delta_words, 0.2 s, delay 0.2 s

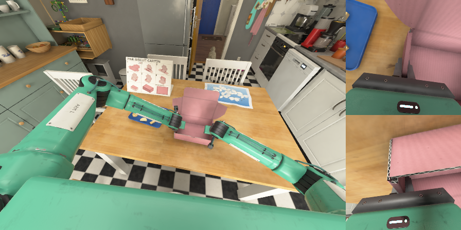R 256 659 428, 13 86 50, -97 1 24, 9. L 33 659 481, 12 86 49, 97 1 -24, 9. Base. Head 6 49. Camera 685, 0 75 66, 100 0 0

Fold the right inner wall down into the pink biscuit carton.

R down 18 tipaway 0 close 2 L down 18 tipaway 0 close 3 B500500500 E499500
